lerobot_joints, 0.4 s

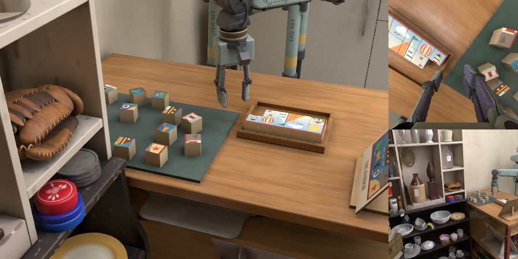R joints -65 109 83 103 71 95 -74, 695 101 101, -2 4 -100, 57 -82 -4, 46. Torso joints 578. Base. Camera 1742 383 657, -80 -30 -52, -34 94 -1
{"j1.pos": -65.2, "j2.pos": 109.2, "j3.pos": 83.0, "j4.pos": 102.5, "j5.pos": 70.7, "j6.pos": 94.5, "j7.pos": -73.7, "grip.pos": 39, "t1.pos": 578.4, "forward.pos": 0.0, "left.pos": 0.0, "turn_left.pos": 0.0}

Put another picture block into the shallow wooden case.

{"j1.pos": -53.0, "j2.pos": 110.3, "j3.pos": 88.1, "j4.pos": 98.7, "j5.pos": 69.7, "j6.pos": 88.7, "j7.pos": -108.0, "grip.pos": 39, "t1.pos": 579.3, "forward.pos": -0.1, "left.pos": 0.1, "turn_left.pos": 0.0}
